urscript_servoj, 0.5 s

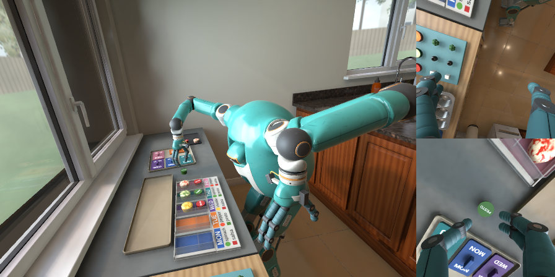R joints 81 96 -62 135 91 -77 28, 366 -294 76, 1 2 -100, 85 53 2, 47, tips 0 -33 146, 12 32 147, -12 31 147. L joints 90 143 -73 130 -66 79 -168, 252 483 192, -1 2 -100, -100 -5 1, 126, tips 0 83 141, 12 -82 142, -12 -82 142. Torso joints 409. Base. Camera 558 800 604, -30 -89 -34, -93 35 -9
servoj([1.4061, 1.6792, -1.0854, 2.3516, 1.5909, -1.3372, 0.4932]) # right
rq_move(160) # right
set_thumb([0.000, -0.033, 0.146]) # right
set_index([0.012, 0.032, 0.147]) # right
set_middle([-0.012, 0.031, 0.147]) # right
servoj([1.5751, 2.4995, -1.2705, 2.2736, -1.1512, 1.3713, -2.9283]) # left
rq_move(0) # left
set_thumb([0.000, 0.083, 0.141]) # left
set_index([0.012, -0.082, 0.142]) # left
set_middle([-0.012, -0.082, 0.142]) # left
set_torso([0.409])
set_base([0.000, 0.000, 0.0000])

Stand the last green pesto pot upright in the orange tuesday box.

servoj([1.3678, 1.6605, -1.1041, 2.3582, 1.5280, -1.3027, 0.5152]) # right
set_index([0.012, -0.083, 0.141]) # left
set_middle([-0.012, -0.083, 0.142]) # left
